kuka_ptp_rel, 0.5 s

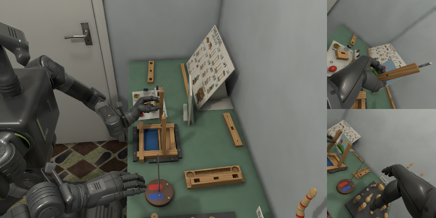R joints 96 104 -70 135 -84 45 -169, 370 -318 313, 38 18 -91, 82 38 42, 96, tips 15 -12 123, 21 106 124, 4 106 125, -13 107 122, -28 104 102. L joints 30 23 -57 115 -58 -103 163, 499 178 175, 100 2 1, 2 -100 2, 17, tips 12 -30 124, 23 -59 125, 7 -63 125, -10 -43 56, -22 -42 51. Torso joints 275. Base. Camera 461 -706 1021, 5 71 -71, 100 -7 0

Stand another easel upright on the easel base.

R: PTP_REL {A1 -0.06, A2 0.02, A3 -0.08, A4 0.01, A5 -0.06, A6 -0.09, A7 -0.01}
L: PTP_REL {A1 -4.88, A2 -4.85, A3 8.71, A4 2.59, A5 1.92, A6 4.45, A7 2.02}
L: GRIP(1.9)
L: SET_thumb({thumb_x 1.0, thumb_y -0.8, thumb_z 0.1})
